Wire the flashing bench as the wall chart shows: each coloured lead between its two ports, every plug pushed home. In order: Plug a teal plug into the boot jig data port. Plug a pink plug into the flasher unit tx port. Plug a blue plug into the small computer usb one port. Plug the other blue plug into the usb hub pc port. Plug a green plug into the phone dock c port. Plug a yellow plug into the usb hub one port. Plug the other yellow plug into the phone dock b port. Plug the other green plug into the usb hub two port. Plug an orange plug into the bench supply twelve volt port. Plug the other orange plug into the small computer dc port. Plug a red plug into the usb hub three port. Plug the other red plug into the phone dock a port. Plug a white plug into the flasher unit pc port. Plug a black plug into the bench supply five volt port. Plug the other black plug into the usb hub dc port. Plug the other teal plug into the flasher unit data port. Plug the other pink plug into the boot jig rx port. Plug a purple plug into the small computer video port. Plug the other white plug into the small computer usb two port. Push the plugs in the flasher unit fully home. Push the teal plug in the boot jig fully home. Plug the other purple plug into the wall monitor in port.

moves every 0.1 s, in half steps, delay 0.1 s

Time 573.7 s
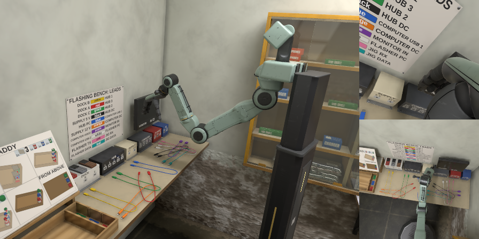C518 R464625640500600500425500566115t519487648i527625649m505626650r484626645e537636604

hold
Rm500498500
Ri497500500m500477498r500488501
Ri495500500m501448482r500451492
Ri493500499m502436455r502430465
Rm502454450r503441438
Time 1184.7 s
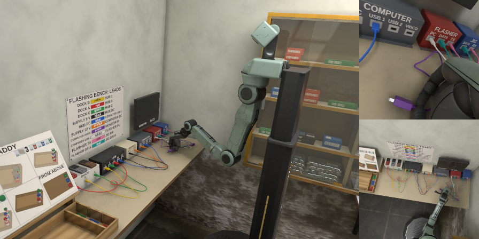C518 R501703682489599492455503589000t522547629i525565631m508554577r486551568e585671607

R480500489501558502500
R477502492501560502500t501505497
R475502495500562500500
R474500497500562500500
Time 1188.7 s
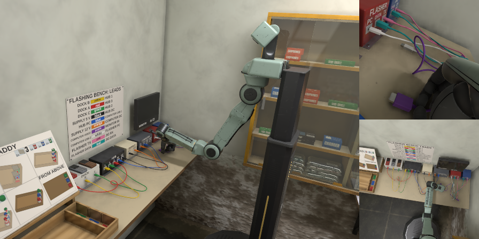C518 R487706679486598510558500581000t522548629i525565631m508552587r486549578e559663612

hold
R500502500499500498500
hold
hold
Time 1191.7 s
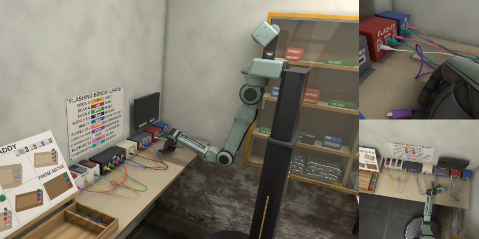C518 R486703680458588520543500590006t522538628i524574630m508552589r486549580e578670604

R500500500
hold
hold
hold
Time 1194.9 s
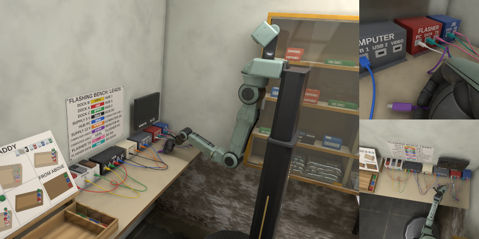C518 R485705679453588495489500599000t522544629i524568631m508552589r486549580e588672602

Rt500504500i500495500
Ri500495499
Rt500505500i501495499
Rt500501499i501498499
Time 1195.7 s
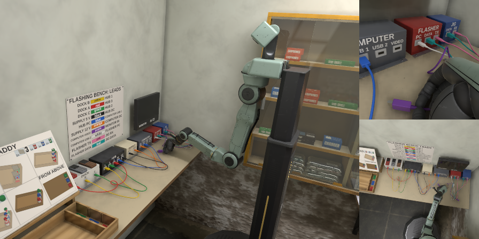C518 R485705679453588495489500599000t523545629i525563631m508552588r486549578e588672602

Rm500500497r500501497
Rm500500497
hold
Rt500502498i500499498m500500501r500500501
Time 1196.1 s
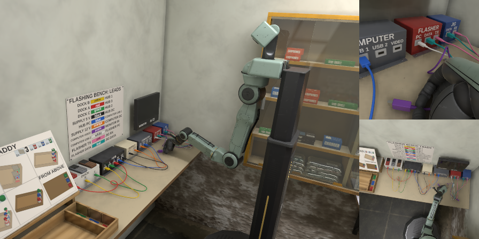C518 R485705679453588495489500599000t523546629i525563631m508552583r486550574e588672602

Rt500498499i499505499m500500503r500499504
Rt500495499i499508499r500499506
Rt500495500i499508500m500500503
Rm500500503
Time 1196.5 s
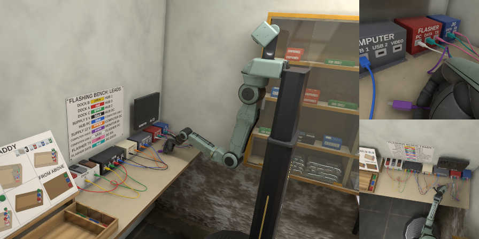C518 R485705679453588495489500599000t523543628i524569630m508552585r486549578e588672602

hold
Rm500500503
hold
hold
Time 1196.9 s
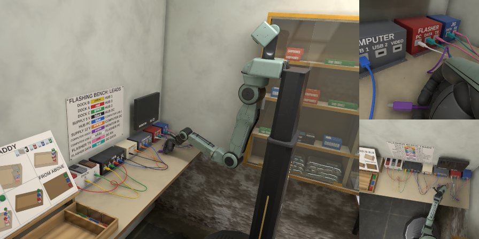C518 R485705679453588495489500599003t522540629i524573631m508552589r486549580e588672602

hold
hold
R498498501500484500500
R497498503500470500500
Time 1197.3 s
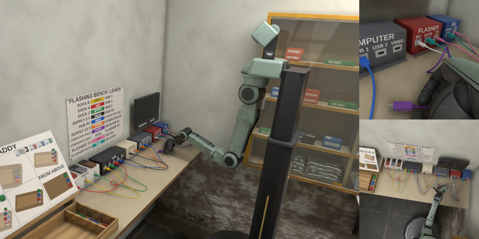C518 R485705679453588494487500599003t522540629i524573631m508552590r486549580e588672602

R497498505500464500500
R497498505500466500500
R497498505500480500500
hold
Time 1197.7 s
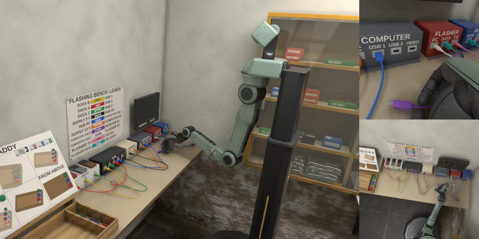C518 R485705679457588483463500593003t522540629i524573631m508552590r486549580e587671605

hold
hold
Rt500503500i500497500
Rt500505500i501495500
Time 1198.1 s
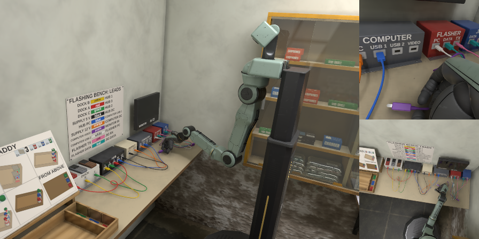C518 R485705679457588482463500593003t522540629i524573631m508552590r486549580e587671606

Ri501495500
Rt500504500i501495500
Rt500503500i500495500
Rt500503500i500495500
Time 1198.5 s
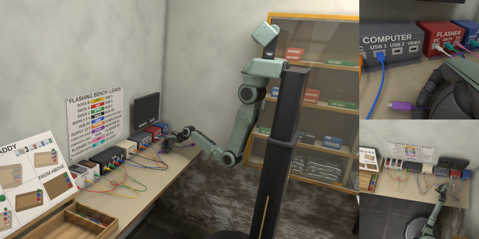C518 R484705679457588482463500593000t523545629i525567631m508552590r486549580e587671606

Rt500504500i501495499
Rt500505499i501494498
Rt499500499i500497499
Rt500503498i501496498m500500499r500500499
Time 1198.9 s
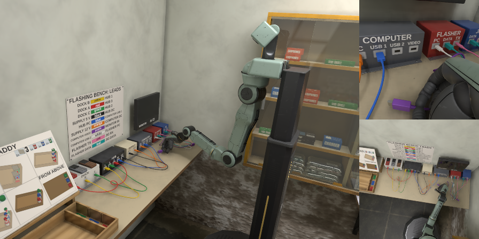C518 R484705679457588482463500593000t523547630i525564632m508552590r486549580e587671605

Ri501495497m500500496r500500496
R500500500501498498500t499502499i500498499
R499502498502498493500t499502499r500500498
R501504498503500489500
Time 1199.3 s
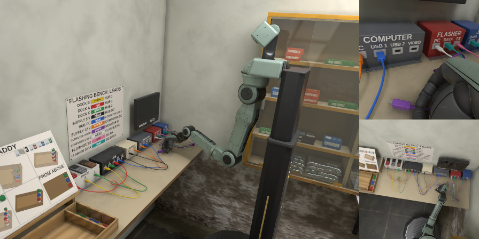C518 R485705679458589483462500592000t523546629i525564632m508552586r486549576e586671606

R503506495505500488500m500500501r500500501
R502504493505500488500
R503506491505500488500
R505506488
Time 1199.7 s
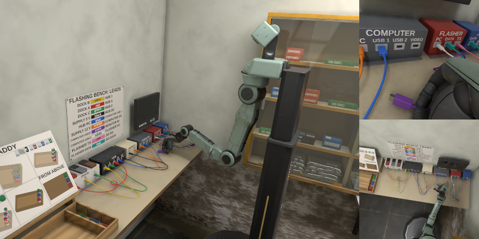C518 R485705679466593486462500593000t523546629i525564631m508552587r486549577e585671606

R507506488501500496500
R507506488499500498500
R507506488497500505500
R505506490
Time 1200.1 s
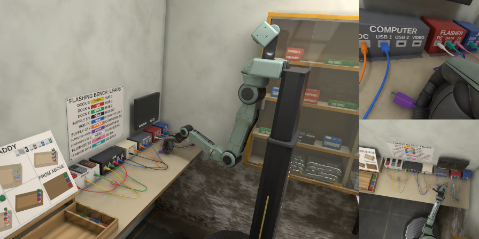C518 R487706676467594487462500593000t523547629i525564631m508552587r486549577e586671605

R505506494499500502500
hold
hold
R502494499497500503500
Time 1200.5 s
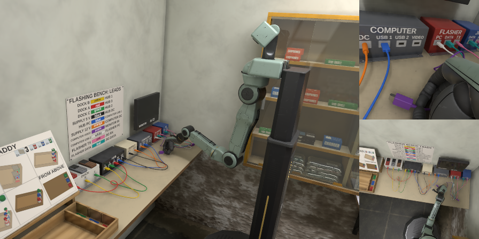C518 R487706675465593486462500593000t523547629i525564631m508552587r486549577e588672604

R502480499496502507500
R502464506490512507500
R498454509483522505500
R492452515474532504500
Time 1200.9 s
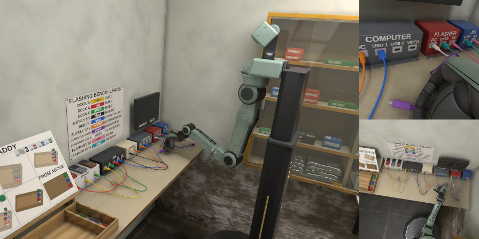C518 R487700676461590483468504595000t523546629i525564632m508552587r486549577e587672604

R486456517469540501500
R489460518466542500500
R494466516465540500500
R497472520461540501500
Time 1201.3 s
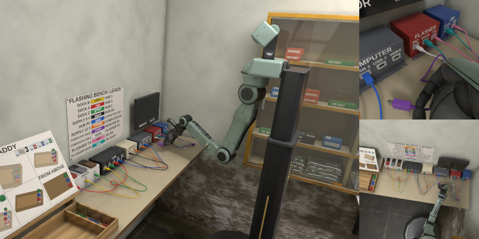C518 R485691679453585475496526596000t522546629i525564632m508552587r486549577e579669611

R497476520459540504500
R497482518458538506500
R499490517459536508500
R501494516464534511500
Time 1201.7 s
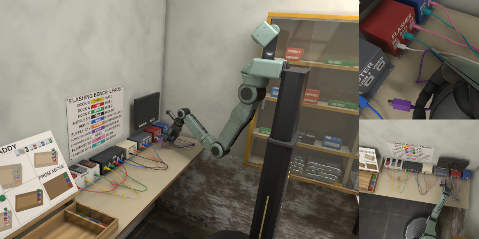C518 R484686682441573466522555580000t522546629i525564632m508552587r486549577e571666620

R502498514469530514500
R502502508481518508500
hold
R500500500500500500500
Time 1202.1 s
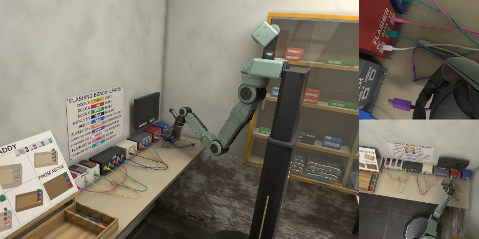C518 R483685685431562464531571564000t522546629i525564632m508552587r486549577e570664625

hold
hold
R499496498521504487500
R499490496543508477500
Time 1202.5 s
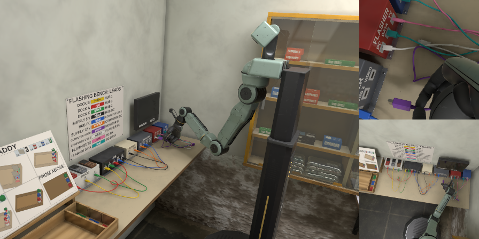C518 R484685685431564466532569565000t522546629i525564632m508552587r486549577e570664625

R496486495552510472500
R496486495552512470500
R496488495551512468500
R499490496549512469500
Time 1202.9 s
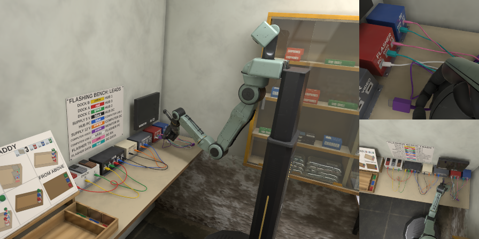C518 R484683685445584499548532581000t522546629i525564632m508552587r486549577e568666617

R496490495549510469500
R496490495549510467500
R496490495550512464500
R494490495549512462500
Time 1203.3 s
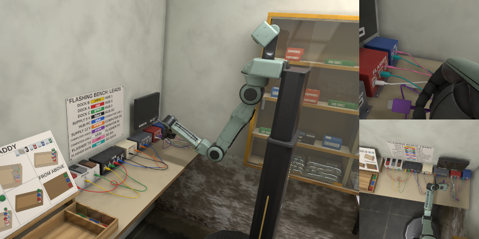C518 R485681686468588535557489581000t522546629i525564632m508552587r486549577e564666609

R494490495549510460500
R494490495547510461500
R496494495536508473500
R498498499517504487500
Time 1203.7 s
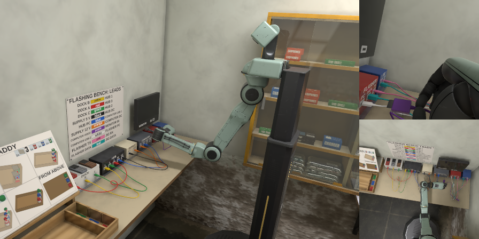C518 R485679687495575566554447565000t522546629i525564632m508552587r486549577e558664606

hold
hold
R502500499
hold
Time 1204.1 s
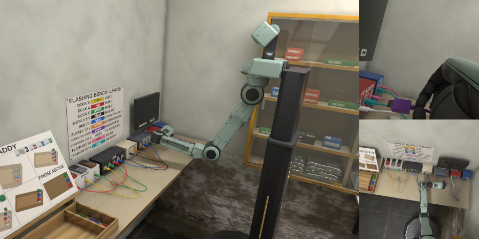C518 R485678687498572569553442562000t522546629i525564632m508552587r486549577e557663605

Rt500504498i501496498m500500499
Ri501495497m500500497r500501497
Rm500500496
Rm500500496r500500497
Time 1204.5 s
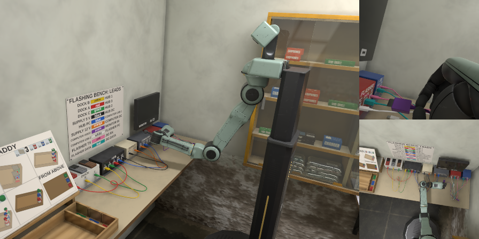C518 R485678687498572569553442562000t523546629i525564631m508552585r486549575e557663605

Rt500504498m500500496r500501497
Rr500501497
Rm500501497
R497508505492498507500r500500498
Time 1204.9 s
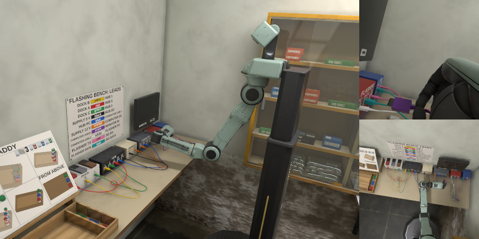C518 R485678687498572569553442562000t523547629i525564631m508552580r486550571e557663605

R492520515478496517500
R490528522468494526500
R488530522464492527500t500505498
R488530522464492527500i501495497m500500499r500501499
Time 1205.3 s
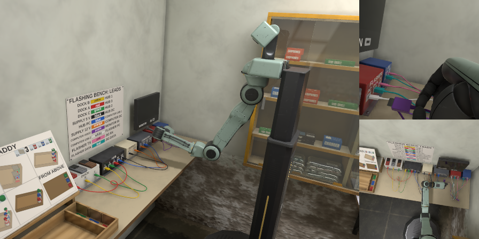C518 R483684689485582555558462573000t523547629i525564631m508553579r486550570e558663607

R488528522466492527500t500506497i501494497m500500498
R488530522466492527500t500507496i501493496r500501498
R488532524464492527500m500501498
R488526522470492526500t500505497i501495497m500501500
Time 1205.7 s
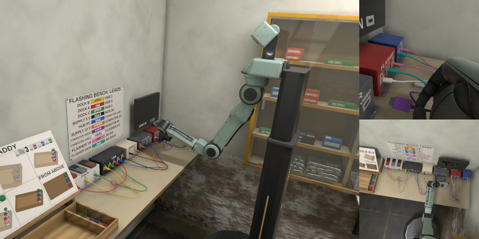C518 R479691693465589530557495582000t522547629i525564631m508553577r486551568e560663612

R491522517480494516500t500504498m500500502r500499502
R493518512490498509500m500499504r500499504
R495514510497500503500m500499504r500499504
R497508505
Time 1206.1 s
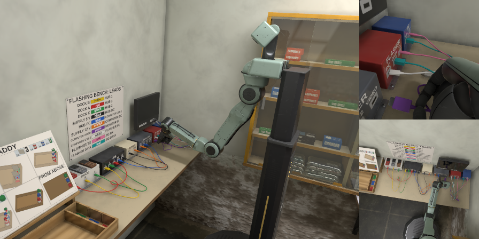C518 R476696696455588517554512583000t522547629i525564631m508553579r486550571e561663616

R499504502m499500500r500499500
Rm500500499r500500499
Rm500500498
Rr500501499
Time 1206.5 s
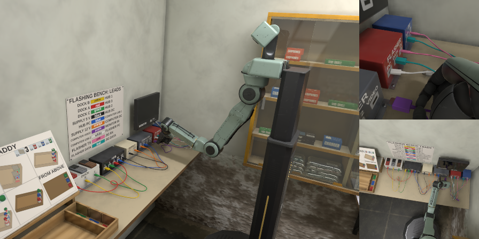C518 R476696697455588517554512583000t522547629i525564631m508553580r486550571e560663617

hold
hold
hold
R500500500517498493500r500500499
R498500499533496484500t500505497i501494497m500501499r500500498
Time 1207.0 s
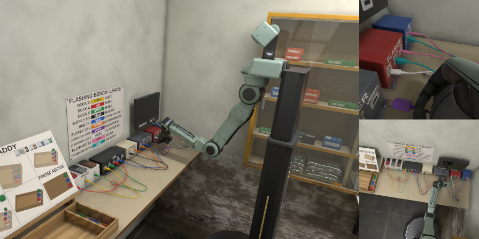C518 R476696697456588518554510583000t522547629i525564631m508553579r486551570e560663617

R497502497539496482500t500506497m500501498
R495500497540496482500t501507497i502493496r500501498
R496502499540494482500t501508496i502492495m500500498
R496502499540494482500t501509495i502491494
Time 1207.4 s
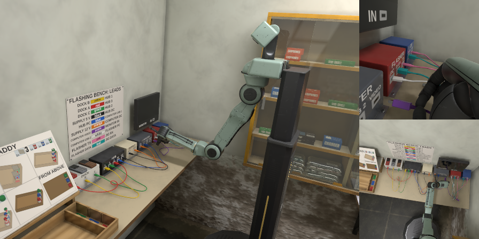C518 R475696698466584542550478584000t523547629i526564631m508554577r486551568e561664612

R498502499540496482500t501510495i501490494
R498500499537496483500t501511494i501489493
R498500499522496491500
R498500501508498498500i502489494
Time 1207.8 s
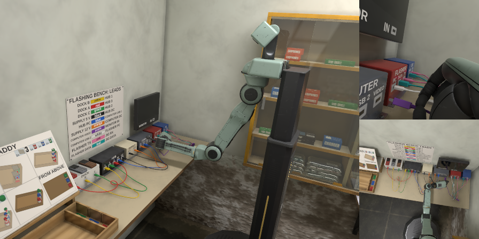C518 R475696698474573563543450575000t523548629i526563631m508554576r486552568e561665609

R501500502t500507496i500492496
Rt499505497i499495497m500500499r500500499
R500500500499502502500
R499500502483502507500t500504498i500496498m500500501r500500501
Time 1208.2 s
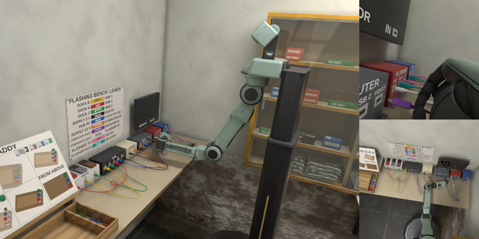C518 R475696699474572564542449575000t523547629i526563631m508554576r486552567e561665609

R497502505466502512500m500500502r500499502
R497500505459502516500m500499503r500499503
R497500503457504517500t500503498m500499503
R495500504456504515500t500504498r500499502
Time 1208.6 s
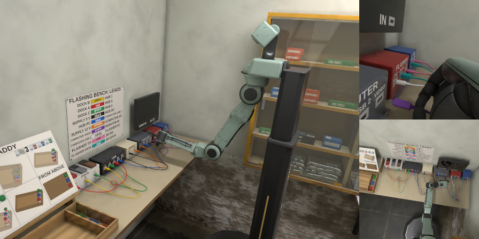C518 R474697699468583545548473584000t523547629i525563631m508553578r486551569e560664611

R495500506456502515500
R495500506456502515500
R495500506460502514500m500500499r500501499
R495500504476502509500
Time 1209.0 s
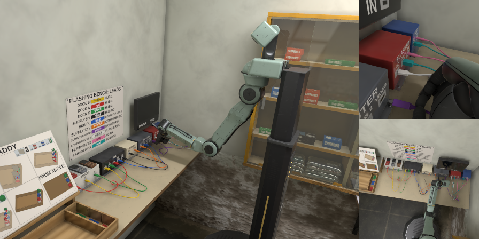C518 R472697698459589518551507586000t523547629i525563631m508553579r486550571e558662617

R497500503
hold
Rt500503498i500497498m500500501r500499501
Rm500500502r500499502
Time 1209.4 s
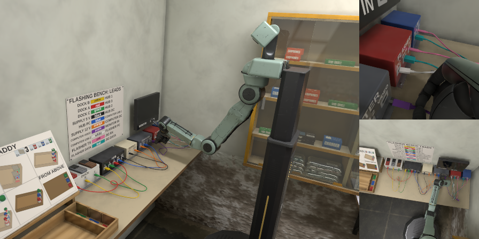C518 R472697699457589512551514585000t523547629i525563631m508553578r486551570e556660620

Rm500500503
R500500500498500501500t500503499r500500502
R504494499490500509500
R506488498480500518500m500500501
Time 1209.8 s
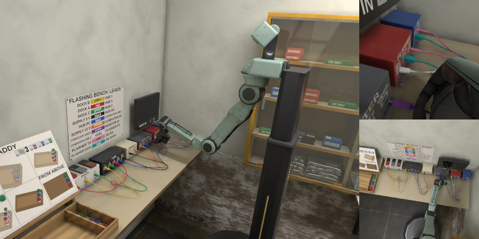C518 R472697698456589510551516585000t522547629i525563631m508553581r486550572e556660620

R508484498477498521500m500500501r500499501
R506482498477498521500t500502499i501498499m500500502
R504484499475498522500m500500502r500499502
R502486499475500520500i500498499m500500502r500500502
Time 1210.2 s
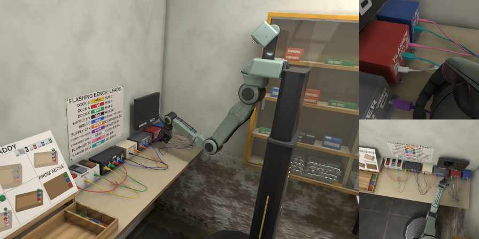C518 R472694697442582495546538580000t523547629i525564631m508553583r486549573e560661623

R500488500477500520500m500500503r500500502
R499492502477498521500r500500502
R499496502475498522500
R497500503477500521500m500500501
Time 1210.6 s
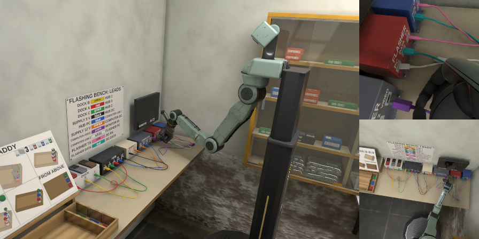C518 R472691697431569481538558572000t522547629i525564631m508552586r486549576e562661627

R499500502487500512500r500500501
hold
hold
R500500500
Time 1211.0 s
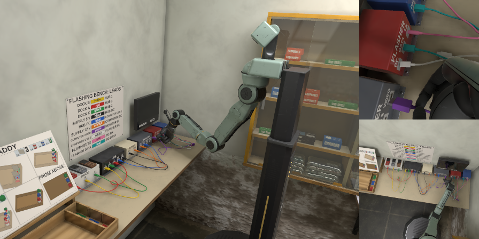C518 R471691697426562475534567566000t522547629i525564631m508552586r486549577e564660629

R500500500498500501500
R499502502487500506500
R497502503476500509500
R497502503469498509500
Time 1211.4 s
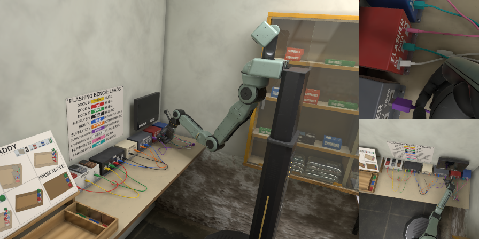C518 R471691697424558471532572561000t522547629i525564631m508552586r486549577e564660630

R497500505469498509500
R497500505472498510500
R499500502474500510500
R501500502485500505500
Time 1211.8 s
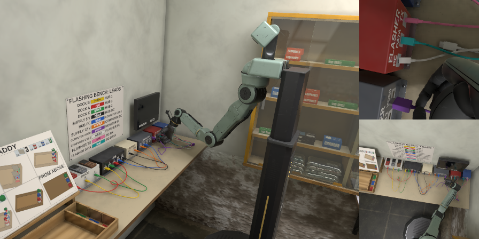C518 R470691697421545458526586544000t522547629i525564631m508552586r486549577e563656638

hold
R496500501
R492500502
R490500503
